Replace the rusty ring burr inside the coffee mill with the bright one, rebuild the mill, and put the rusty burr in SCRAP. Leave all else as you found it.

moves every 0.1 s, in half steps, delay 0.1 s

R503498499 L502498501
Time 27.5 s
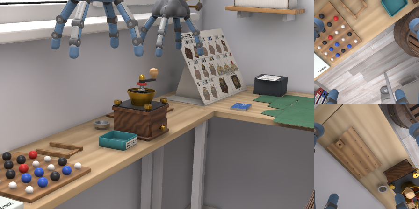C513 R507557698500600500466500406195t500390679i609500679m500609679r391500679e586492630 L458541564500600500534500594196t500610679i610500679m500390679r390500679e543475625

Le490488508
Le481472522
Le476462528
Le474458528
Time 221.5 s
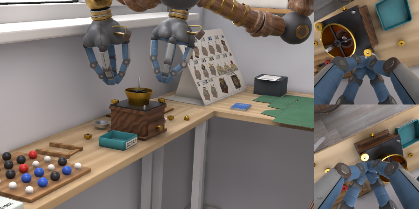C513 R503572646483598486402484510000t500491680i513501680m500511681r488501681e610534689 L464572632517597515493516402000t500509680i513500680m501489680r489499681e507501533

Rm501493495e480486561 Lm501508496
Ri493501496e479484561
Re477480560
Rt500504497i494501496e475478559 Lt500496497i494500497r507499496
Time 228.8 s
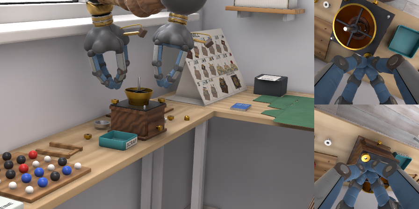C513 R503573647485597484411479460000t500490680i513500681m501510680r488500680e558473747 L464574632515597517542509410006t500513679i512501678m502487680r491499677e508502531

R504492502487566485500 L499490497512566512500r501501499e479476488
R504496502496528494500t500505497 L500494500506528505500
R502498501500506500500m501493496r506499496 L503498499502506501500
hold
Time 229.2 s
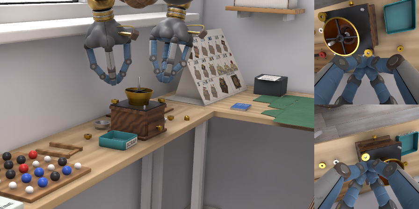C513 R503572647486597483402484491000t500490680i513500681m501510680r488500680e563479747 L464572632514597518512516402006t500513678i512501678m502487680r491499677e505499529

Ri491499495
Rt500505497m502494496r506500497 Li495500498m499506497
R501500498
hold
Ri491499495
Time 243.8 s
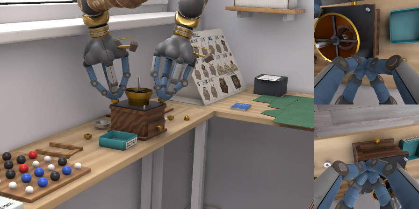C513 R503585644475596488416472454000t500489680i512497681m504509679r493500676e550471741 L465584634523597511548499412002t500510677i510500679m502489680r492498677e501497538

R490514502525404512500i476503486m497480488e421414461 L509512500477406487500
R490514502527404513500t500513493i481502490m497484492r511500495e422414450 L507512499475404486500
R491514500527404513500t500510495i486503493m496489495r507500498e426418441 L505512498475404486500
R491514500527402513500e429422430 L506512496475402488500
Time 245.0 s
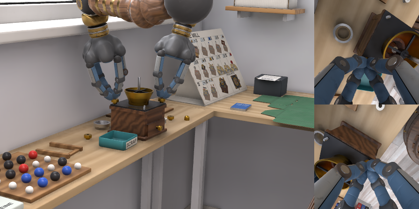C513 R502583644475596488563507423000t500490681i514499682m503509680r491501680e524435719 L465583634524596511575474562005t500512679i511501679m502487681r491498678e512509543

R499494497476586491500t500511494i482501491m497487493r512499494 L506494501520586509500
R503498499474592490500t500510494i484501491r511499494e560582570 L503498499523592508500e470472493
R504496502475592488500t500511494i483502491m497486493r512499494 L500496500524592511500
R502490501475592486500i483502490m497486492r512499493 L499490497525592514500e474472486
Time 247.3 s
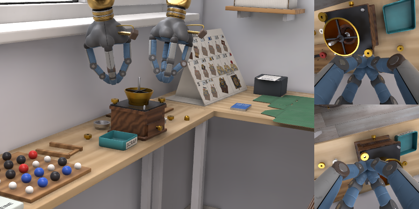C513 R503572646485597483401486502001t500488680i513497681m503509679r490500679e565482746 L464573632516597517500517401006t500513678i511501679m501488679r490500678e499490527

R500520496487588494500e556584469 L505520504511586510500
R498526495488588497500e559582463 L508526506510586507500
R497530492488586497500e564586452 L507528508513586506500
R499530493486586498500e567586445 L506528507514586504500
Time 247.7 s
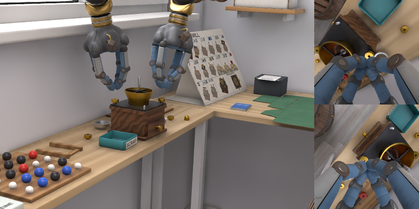C513 R502578645480597485424494565001t500488680i513497681m503509679r490500679e579501738 L465578634520597514438524425006t500513678i511501679m501488679r490500678e494486532

R501524494484588497500i492499495m501495497r503499497e570580440 L505522504515588505500
R500516496482588496500e570576433 L505514504519588507500
R502508496481588493500m501496497e567568427 L504506502520588509500
R503504499480586491500t500505497e561560425 L502502501520586509500
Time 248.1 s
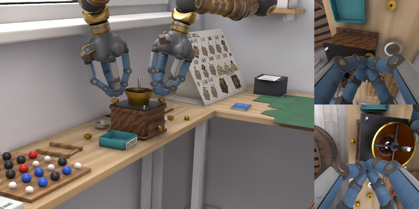C513 R501582644475596487491511599001t500489680i514497681m503509678r489500678e595518724 L466582634524596511403525494006t500513678i511501679m501488679r490500678e491483536

R502512501487558494500m500496498r503499499 L503510499515558507500
R501528498i492500496m500496498 L503524499505518503500
R500524500508472506500t500505497 L502520501493472497500
R500518500518430508500r502500499e447456562 L504516502482432492500t500496499i491501496m499511494r508501496e509518509
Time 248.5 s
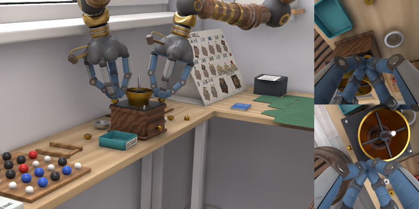C513 R502584644474596488499512599001t500488680i513497680m504508678r491500677e599522719 L466584634524596511403524502004t500512677i511500678m501488680r490499678e491483537

R498516499524410509500t500505497m499497498e426438574 L504516502478412490500t500491495i485500491m499518489r514501491e511520505
R497516501524406509500i493499496e423432566 L504516500476406489500t500490495i482500489m498520488r517501490e514524502
R497514501524406511500t500505497e422428559 L507514499476406489500t500490495e516526503
R497512501524408511500t500510495i486501493m498492496r506501498e420424549 L507512499476408489500m499520488e515526505
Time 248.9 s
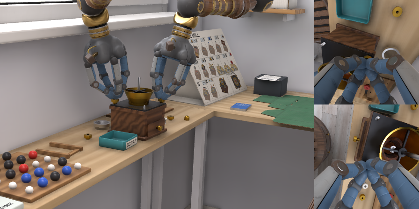C513 R502585644474596488436492576001t500488680i513496680m504508677r492499676e583507734 L465584635523597511427525437001t500509676i510500678m501488679r491498677e493486537

R499512502526408510500t500515492i479501488m498484491r513501493e416420538 L508512497477408487500e515524505
R498512504525406512500t500517491i477502486m497482489r515501492e416416529 L511512496477406487500i482501490m499521488e517524506
R497512505525406512500m497481489e417414521 L511514496475406486500e518526508
R497512507526408510500i477502487r515501493e416414510 L510514498475408486500r517502490e517528510
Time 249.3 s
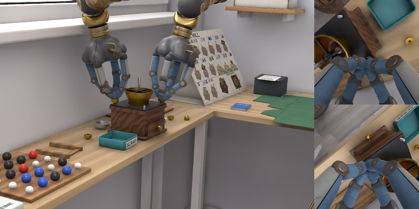C513 R503585643474596487403475506000t500489679i512497680m504508678r493500675e565489741 L465584634523597512497513401002t500509677i510499679m501488680r491498677e496490537

R496512509526408510500t500516492r516500493e416412501 L511514501475408486500e519528511
R493512510525408512500m497480489e418410491 L509514500476408489500t500491495e520526509
R494514508525408512500t500517491i476503486m496480489r516500492e419410480 L509514500476408489500e520526509
R492514507527408513500e420414468 L509512500477408487500i482500489e521528512
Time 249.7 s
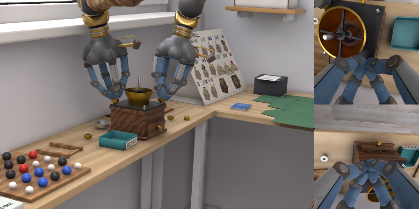C513 R503585644475596487421472446000t500489680i512497681m504509679r494500676e548469740 L465584634523597511555496417002t500510677i510500679m502488680r492498677e499495538

R489514506525406512500e424416458 L509512500477408487500e521528512
R489514504525406512500t500517491m495479488r517499491e427418449 L507512499477406487500e521526512
R489514504526406514500i475503485e427420438 L506512496475404486500e523528513
R490514502527404513500t500514493i481503489m496484491r513499493 L505512494475404488500e522528515
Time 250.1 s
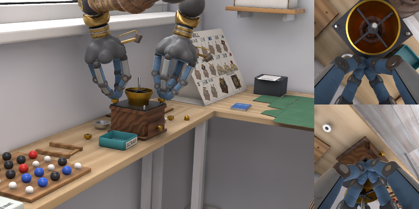C513 R503584644474596487479482404000t500489681i512497681m504509679r493501678e532449730 L465584635524596512595480475003t500510677i511500679m503488680r493498676e504500540

R491516500527402513500t500510495i486503493m496489495r507499496 L507512494473402487500e524528515
R491516500527404513500 L508512493474402486500e524526515
R491514500527406513500e463462432 L510510493475406486500e524526515
R492508498525414512500e484488468 L512506497477414487500t500493496i487499492m495516491r509502495e524524515
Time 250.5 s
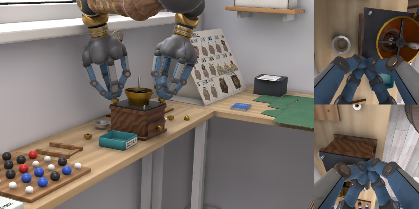C513 R503585644475596487550502413000t500489681i513498682m503509680r491501679e522434715 L464584635523597512584474548003t500510678i511501679m505488680r493498677e508505542

R490494498516446508500e500500500 L514494498485446491500t500499500i496500498m495507497r501501500e513512510
R490482498504486502500e512508526 L513484500495488496500t500500499m495507496r501501499
R495484497490536498500i484502492m496487493r509499496e529536551 L510486502507536503500
R499490497481574493500t500511494i482502491m496486492r511499495e545562569 L506490501518574508500
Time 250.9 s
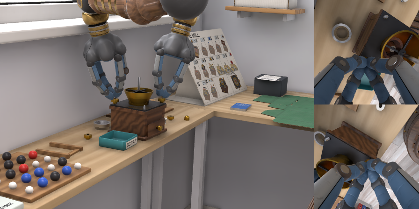C513 R502583644475596488558505419000t500490681i515498683m504510681r491501679e524436721 L465582634524597511578474557006t500512678i511501679m501487680r491499678e509506541

R501494498476590491500t500512493i480502489m496485491r512499493e557578573 L506494501523590508500t500498499i496500497
R504498502474592490500t500511494i484502491m497486492r511499494 L503498499524594511500m498507496
R502494501475592488500t500512494i483502491m497485492e563580558 L500494500525594512500
R504488502475592486500t500513493i481502489m497483490r513499492 L499486497525592514500
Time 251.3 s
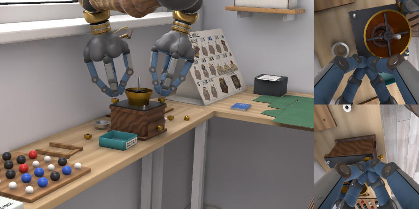C513 R502581644476596488491485401000t500490681i512498682m503510681r491501679e538454736 L466581634523597511597478487005t500513678i511501679m501488680r490499678e505501538

R505480504474590484500t500508496i489502494m497491495r506499497e565564545 L497478492526590516500e478470477
R504472506474590479500t500506497i491501495m498493496r504498498e563556540 L498470490525590518500m498506497e477466469
R504470506475590477500e561556530 L497468492523592522500r503500499e479466470
R506472505477590478500r504497498e560558523 L499470493523592522500e481468474
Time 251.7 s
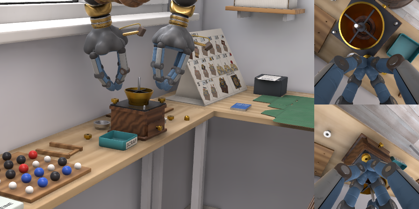C513 R503575646482597484421476443001t500490681i513498682m503510681r491502679e552467745 L465575633517597515558503419006t500513678i511501679m501488680r490499678e501494531

R505476504481592478500e556562513 L498476495519592520500m499506497e481466480
R503484503482586481500t500506496m499493496e550562501 L500482496516586518500r503500498e479470488
R503494503490552489500 L501492498511552510500e486482496
Rr504498497 L501498498504516502500e495494502
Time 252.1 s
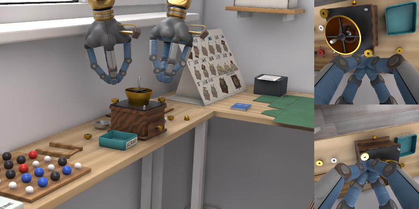C513 R503572646486597482402484491002t500489681i513498682m503510681r491501679e563479747 L464572632515597517512516402006t500513678i511501679m501488680r490499678e497488526

Ri489500494m499492495 L501500498500502500500
hold
R503500499500506500500i490501494 L502500501502506501500
R502504496495538496500m500493496 L504504502506538505500
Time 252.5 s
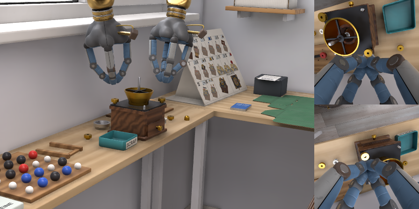C513 R503572646485597483401485497001t500489681i513498681m503510680r490501678e563479747 L464572632515597518505517402006t500513678i511501679m501488680r490499678e497488526

R502510496489574490500t500506496 L504508502508572510500
R501514498487588490500i490501495e556580473 L505512504510586511500e476474520
R500520496488588492500r504499498e556578464 L506518507512588508500e476476524
R498524495489586495500t500506497e559580454 L505522504512588508500r502501498e480482528
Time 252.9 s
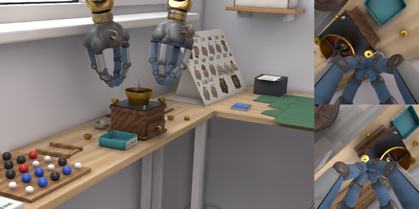C513 R502576645482597484420495560002t500489680i513498681m503510680r491501678e575496741 L465576633519597515443523421006t500513678i511501679m501488680r490499678e493483529

R499524493488586497500t500505497r503499498e564580448 L506522505515588507500e475474530
R499522493486586498500i491500495m500494496e566578443 L506522505515586505500e477474531
R501522494484588497500e567576436 L505520504517586506500e484486530
R500516496483588494500e566570429 L505514504518588508500e491494524
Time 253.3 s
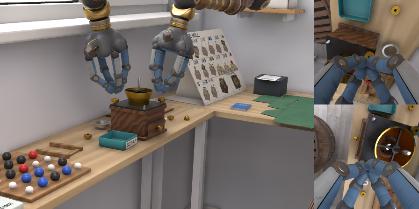C513 R502581644477596487467505594002t500489680i513498681m503510680r490501678e590514729 L465581634523596512408526470005t500513678i511501679m501488680r489500678e489479534

R502512496483584494500m501494497e561562425 L505512504518584508500e492494523
R503522497488554497500i491501495e541538449 L502518501511554505500r503500499
R501530498497514501500 L503526499504514502500
R500522500510466507500 L502518501493466497500t500498499e531552505
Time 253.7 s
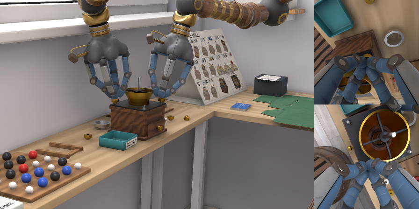C513 R502584644474596488507514599001t500488680i513497681m504509679r491501678e600522719 L466584634524596511403523510004t500511677i511500678m501488680r489499678e488478538

R501518498520428509500t500505497r502500499 L504516500482428492500t500496498i490501495m500511493r509501495e540566503
R498516499524410509500i492501496m499496498 L504516500476412489500t500491495i484500491m500518489r515501491
R498516499524406509500m499497498e420432562 L504514500476408489500t500490495i482500490m499520488r517501490
R499514502524408509500e418426557 L507514499476406489500
